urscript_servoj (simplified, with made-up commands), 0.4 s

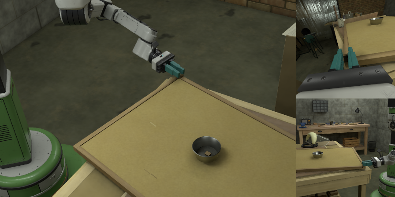R joints -75 66 117 131 -3 -6 128, 710 -167 54, 54 -84 -10, -84 -54 0, 18. Torso joints 417. Camera 352 -1715 1258, 10 76 -64, 98 -20 -8
servoj([-1.3147, 1.1490, 2.0337, 2.2863, -0.0521, -0.1042, 2.2349])
rq_move(206)
set_torso([0.417])

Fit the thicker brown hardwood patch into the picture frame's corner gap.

servoj([-1.3103, 1.1624, 2.0230, 2.2939, -0.0613, -0.1098, 2.2268])
rq_move(222)
